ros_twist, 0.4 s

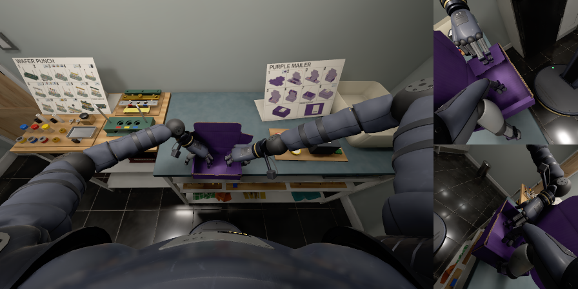R 412 -88 934, 13 8 -99, 6 99 9, 41, tips 15 18 124, 24 74 125, 6 74 125, -10 40 63, -21 39 57. L 422 89 909, -17 19 -97, 2 98 18, 91, tips 15 6 124, 24 -99 125, 6 -100 125, -10 -40 66, -21 -39 59. Base. Head 0 57. Camera 117 0 1549, 55 0 -84, 0 -100 0

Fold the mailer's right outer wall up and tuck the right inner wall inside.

right_twist: {linear: {x: -0.001, y: 0.001, z: -0.012}, angular: {x: -0.24, y: -0.09, z: 0.00}}
right_gripper: {position: 0.024}
right_thumb: {thumb_x: 0.000, thumb_y: 0.000, thumb_z: 0.000}
right_index: {index_x: 0.000, index_y: 0.000, index_z: 0.000}
right_middle: {middle_x: 0.000, middle_y: 0.000, middle_z: 0.000}
right_ring: {ring_x: 0.000, ring_y: 0.003, ring_z: -0.006}
right_little: {little_x: -0.001, little_y: 0.001, little_z: -0.003}
left_twist: {linear: {x: 0.000, y: 0.000, z: 0.000}, angular: {x: 0.00, y: 0.00, z: 0.00}}
left_gripper: {position: 0.096}
left_thumb: {thumb_x: 0.000, thumb_y: 0.000, thumb_z: 0.000}
left_index: {index_x: 0.000, index_y: 0.000, index_z: 0.000}
left_middle: {middle_x: 0.000, middle_y: 0.002, middle_z: 0.002}
left_ring: {ring_x: 0.000, ring_y: 0.000, ring_z: 0.000}
left_little: {little_x: 0.000, little_y: 0.000, little_z: 0.000}
cmd_vel: {linear: {x: 0.000, y: 0.000}, angular: {z: 0.000}}
head: {pan: 0.00, tilt: 0.00}
